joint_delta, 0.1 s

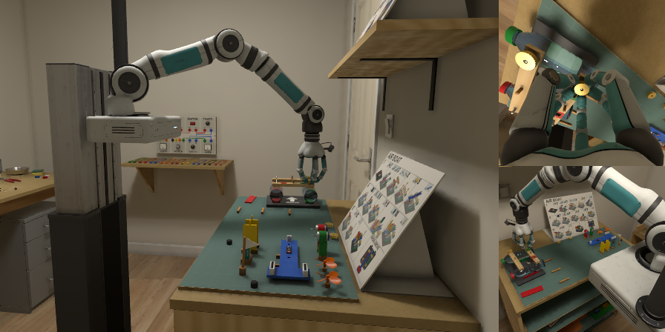R joints -23 60 70 0 49 131, 671 256 982, 0 0 -100, -32 -95 0, 26, tips 0 -21 146, 20 -7 146, 12 17 145, -13 16 146, -20 -6 145. Torso joints 861. Base. Camera 601 -1149 1245, -12 98 -15, 99 12 1

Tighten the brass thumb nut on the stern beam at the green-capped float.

R500499502500499234504t500499500i502499500m501501500r499501500l498499500 B500500500
